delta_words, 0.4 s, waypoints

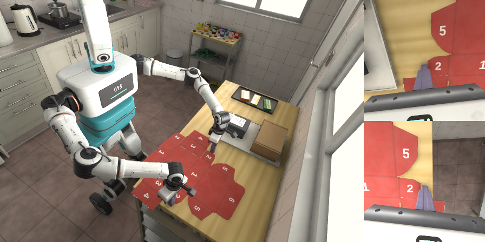R 28 920 422, -1 100 -1, -67 -1 -74, 0. L 255 920 739, 0 100 0, -50 1 -87, 0. Base. Camera 932, 6 69 72, 100 -8 0

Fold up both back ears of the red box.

R right 23 down 1 near 22 ccw 3 L right 5 near 15 ccw 3 open 1 B500500500
